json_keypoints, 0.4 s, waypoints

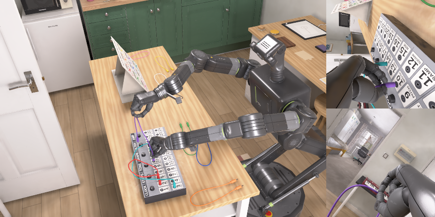R 771 18 324, 63 12 -77, 75 14 64, 0, tips 18 40 107, 19 52 109, 7 45 63, -10 43 56, -22 41 51. L 717 54 96, 60 -4 -80, 7 100 0, 0, tips 15 -40 124, 24 -58 125, 6 -51 125, -10 -40 62, -21 -40 56. Base. Camera 915 1067 1213, -20 -75 -63, -95 30 -6
{"right": {"points": [695.5, 2.8, 416.3, 763.8, 16.3, 318.0, 778.8, 19.2, 330.8], "thumb": [17.6, 39.8, 107.1], "index": [19.0, 51.9, 108.6], "middle": [6.6, 44.8, 62.7], "ring": [-10.3, 42.8, 55.9], "little": [-21.8, 41.4, 50.9]}, "left": {"points": [645.6, 58.8, 192.4, 717.9, 63.9, 96.3, 716.4, 43.9, 96.2], "thumb": [14.7, -40.5, 124.0], "index": [24.3, -57.6, 125.3], "middle": [6.4, -51.0, 124.6], "ring": [-9.9, -40.2, 62.5], "little": [-21.3, -39.7, 56.0]}, "base": [0.0, 0.0, 0.000]}

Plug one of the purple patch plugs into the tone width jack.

{"right": {"points": [695.9, 2.7, 416.3, 763.9, 16.1, 317.8, 779.3, 19.1, 331.0], "thumb": [20.4, 61.3, 91.6], "index": [23.5, 33.5, 92.6], "middle": [6.6, 44.6, 63.4], "ring": [-10.5, 43.1, 55.7], "little": [-21.4, 41.4, 50.8]}, "left": {"points": [645.3, 61.9, 177.7, 717.5, 66.5, 81.4, 715.8, 46.5, 81.2], "thumb": [17.5, -60.5, 116.0], "index": [21.4, -46.5, 121.3], "middle": [5.3, -41.8, 120.4], "ring": [-9.9, -40.2, 58.6], "little": [-20.9, -40.5, 52.6]}, "base": [0.1, 0.4, 0.000]}
